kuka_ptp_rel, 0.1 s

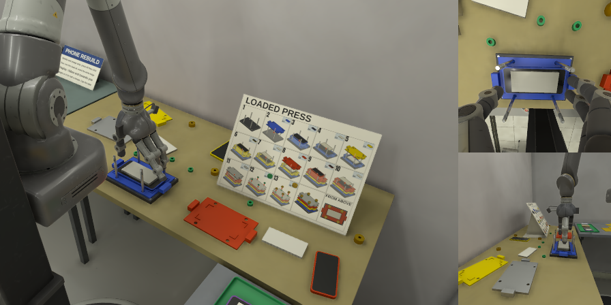R joints -22 33 -17 140 46 14 53, 393 28 88, 0 -1 -100, -13 -99 1, 122, tips 0 -74 176, 30 72 178, 0 72 178, -30 125 157. Torso joints 856. Base. Camera -333 -577 794, 75 31 -58, 43 -90 7

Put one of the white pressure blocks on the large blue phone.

PTP_REL {A1 -1.33, A2 -0.10, A3 -1.37, A4 -0.54, A5 -0.88, A6 1.24, A7 0.94}
GRIP(123.2)
